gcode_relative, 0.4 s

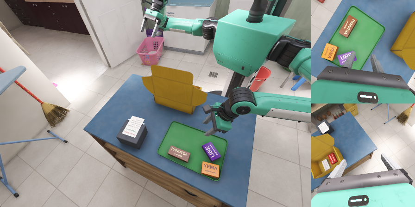R 471 -430 1112, 61 0 -79, -1 -100 0, 110. L 647 195 926, 26 -29 -92, -70 -71 2, 50. Base. Camera 969 343 1508, -33 -55 -77, -77 62 -12

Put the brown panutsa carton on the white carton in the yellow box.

T1 G91 G1 X-0.1 Y-0.3 Z-0.1
T2 G91 G1 X90.7 Y-7.7 Z-25.3 A-0.3 B-1.4 C-13.3 S50.1
